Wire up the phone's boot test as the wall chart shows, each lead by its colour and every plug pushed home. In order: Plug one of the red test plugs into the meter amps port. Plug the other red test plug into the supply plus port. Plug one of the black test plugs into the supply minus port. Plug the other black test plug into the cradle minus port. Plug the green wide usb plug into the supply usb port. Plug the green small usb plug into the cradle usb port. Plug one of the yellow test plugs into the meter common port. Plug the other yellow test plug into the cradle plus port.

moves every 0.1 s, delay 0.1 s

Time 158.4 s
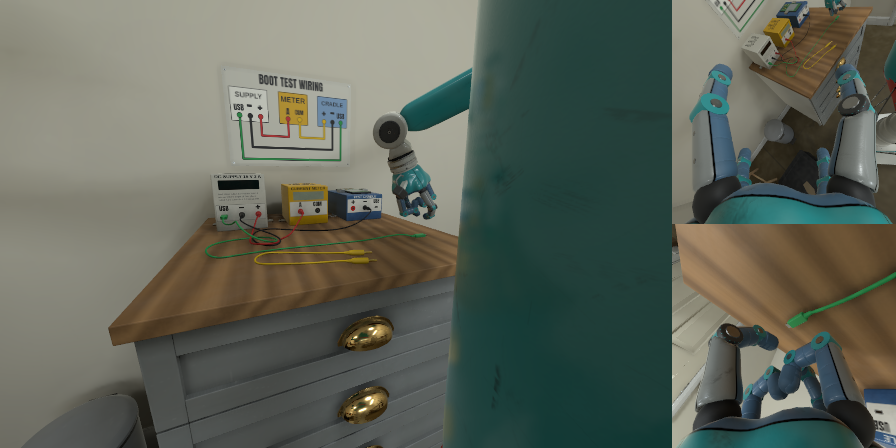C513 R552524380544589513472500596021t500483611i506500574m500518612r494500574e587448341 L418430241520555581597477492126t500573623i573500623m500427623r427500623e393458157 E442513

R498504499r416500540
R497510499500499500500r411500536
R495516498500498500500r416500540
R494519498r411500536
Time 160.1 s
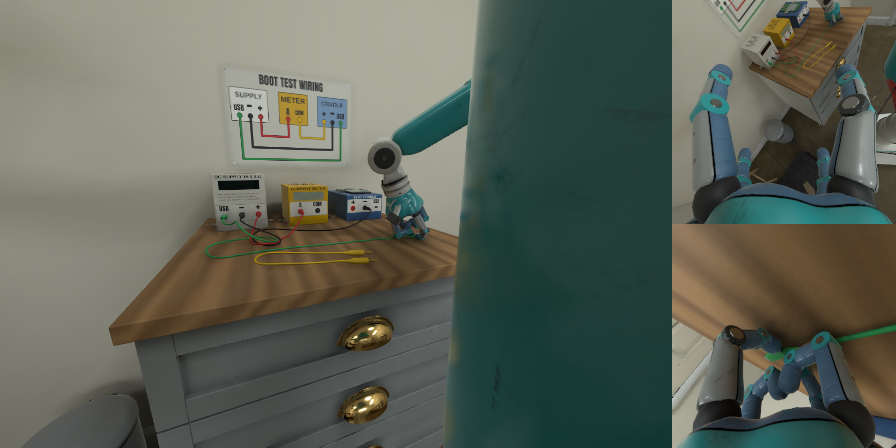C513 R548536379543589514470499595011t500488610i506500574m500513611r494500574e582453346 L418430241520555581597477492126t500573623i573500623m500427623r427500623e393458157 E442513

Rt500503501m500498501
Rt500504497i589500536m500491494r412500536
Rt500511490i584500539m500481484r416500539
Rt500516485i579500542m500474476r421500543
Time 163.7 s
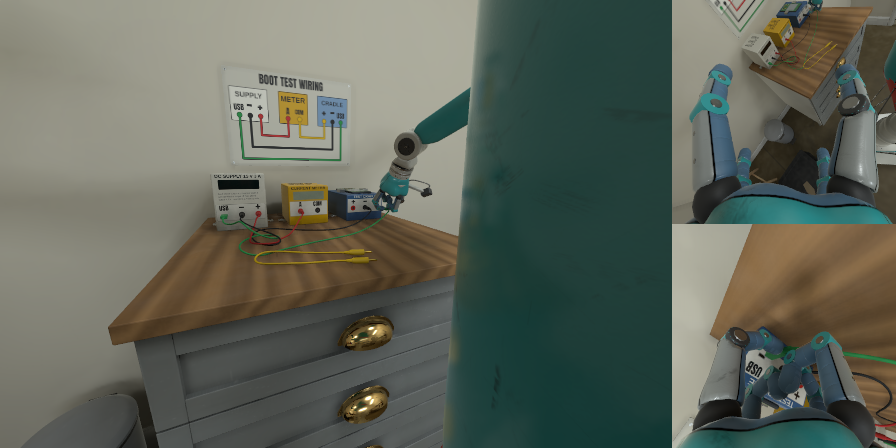C513 R537527421483586548406500465008t500489611i506500574m500510611r494500574e586450342 L418430241520555581597477492126t500573623i573500623m500427623r427500623e393458157 E442513

hold
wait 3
R500498500499500500500
R500498502497501499500
R499498504495503499500
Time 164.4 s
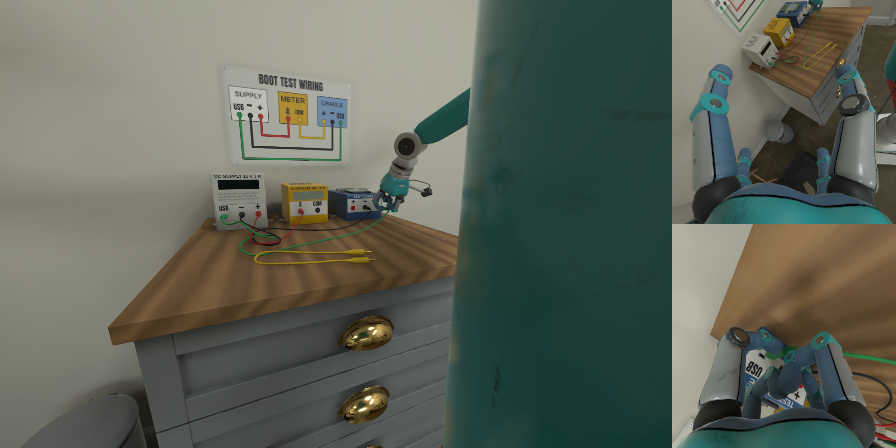C513 R537527421483587547406500465008t500490611i506500574m500511612r494500574e586451343 L418430241520555581597477492126t500573623i573500623m500427623r427500623e393458157 E442513

R499498504494503499500
R499498504495502499500
R499498503
R499500502
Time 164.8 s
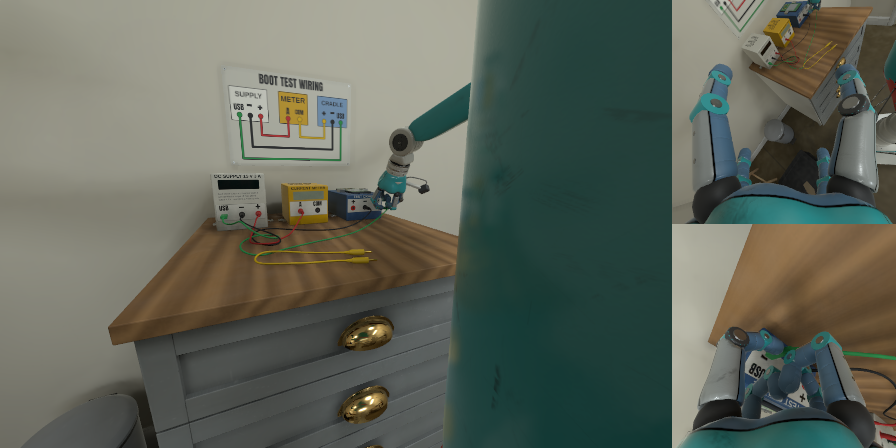C513 R537526423486590541405499469008t500490611i506500574m500510612r494500574e583452345 L418430241520555581597477492126t500573623i573500623m500427623r427500623e393458157 E442513

R499500502500501500500
R499500502
R499499502
R499499501
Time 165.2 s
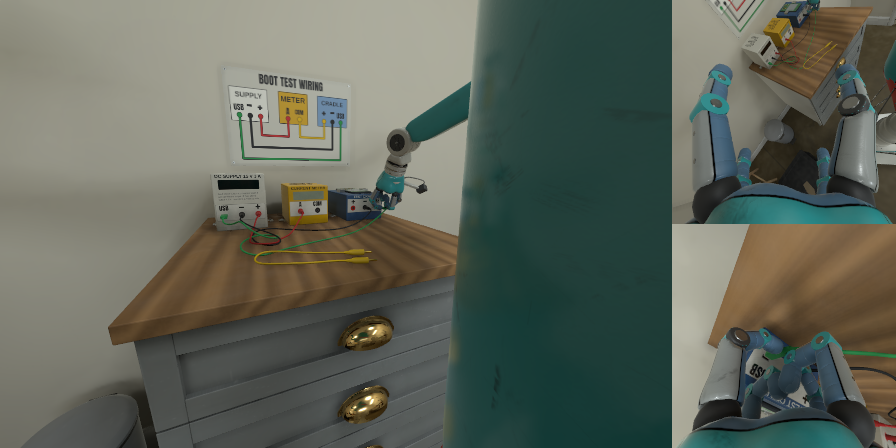C513 R536527424486590541405499470008t500489611i506500574m500510611r494500574e582453346 L418430241520555581597477492126t500573623i573500623m500427623r427500623e393458157 E442513

R499500501
R499500502
R499500502
R499500502
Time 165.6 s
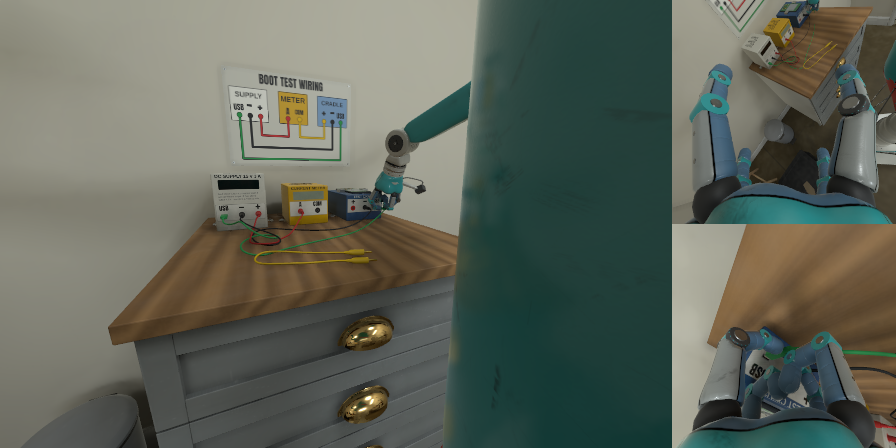C513 R535527424486590541405499469008t500490611i506500574m500511612r494500574e581454347 L418430241520555581597477492126t500573623i573500623m500427623r427500623e393458157 E442513

R499499502
R499499502t500509493m500485489
R501499499t500511492m500483487
R501498499
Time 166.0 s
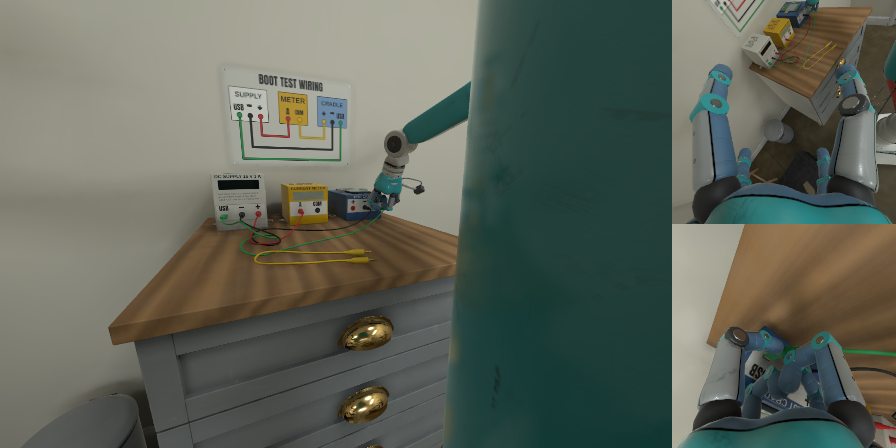C513 R535527425487590541405499470008t500489611i506500574m500510611r494500574e581454347 L418430241520555581597477492126t500573623i573500623m500427623r427500623e393458157 E442513

hold
hold
R500499500
hold
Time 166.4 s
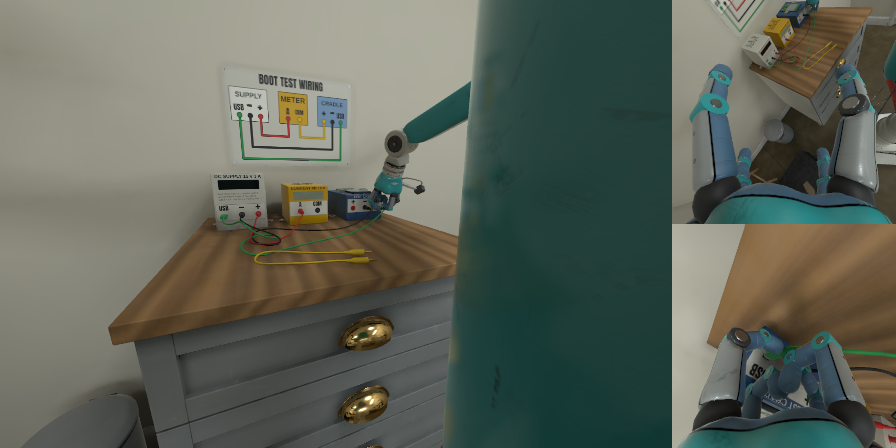C513 R535527425486590541405499470008t500490612i506500574m500511612r494500574e581454347 L418430241520555581597477492126t500573623i573500623m500427623r427500623e393458157 E442513

Rt500508493m500487490
R499499500501500500500m500486490
R499499501500499500500
R500498502499498499500
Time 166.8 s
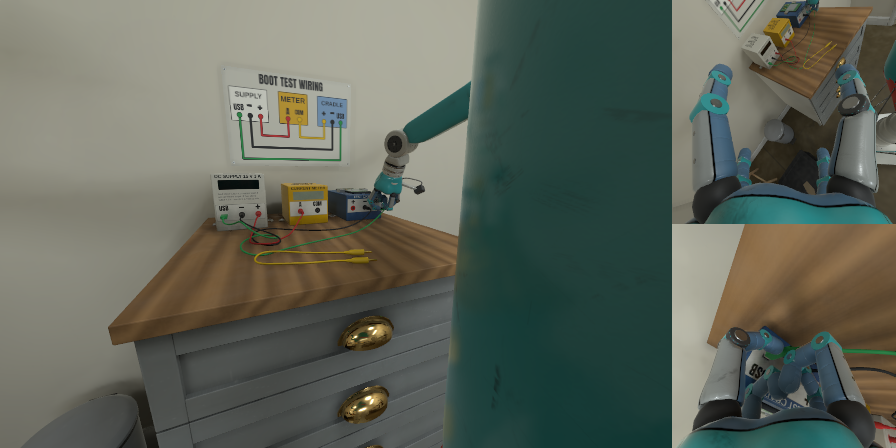C513 R535527425487590541405500469007t500490611i506500574m500511612r494500574e581454347 L418430241520555581597477492126t500573623i573500623m500427623r427500623e393458157 E442513

R500498503498498499500t500510492m500484487
R500498504498498499500t500511491m500482485
R499498505499498500500t500513489m500480482
R498498505t500515488m500478480
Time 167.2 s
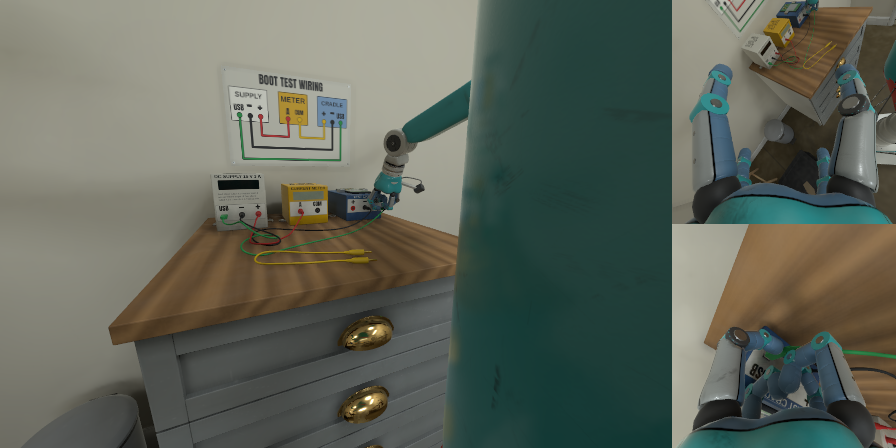C513 R535527425487591538406500467008t500489611i506500574m500510611r494500574e580455348 L418430241520555581597477492126t500573623i573500623m500427623r427500623e393458157 E442513

R498498507t500517486m500476477
R497499508500500500500m500475476
R497499509t500517485
hold
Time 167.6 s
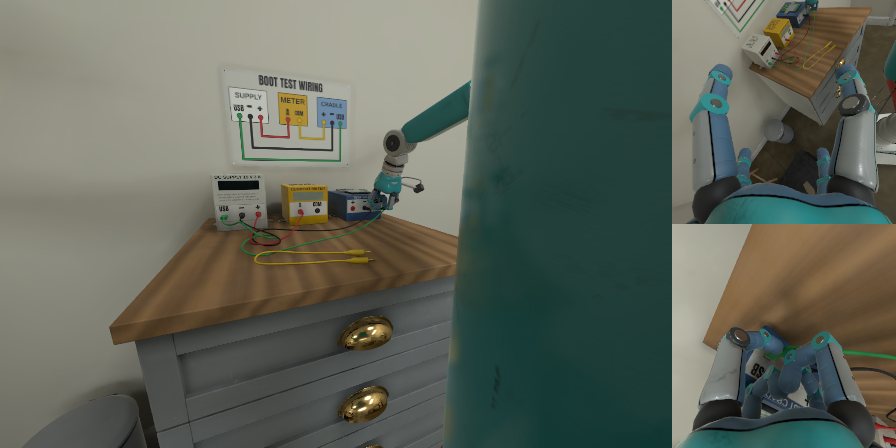C513 R535527426487591538406501466008t500490611i506500574m500510611r494500574e579455349 L418430241520555581597477492126t500573623i573500623m500427623r427500623e393458158 E442513

hold
hold
Rr478500548
Rr507500519
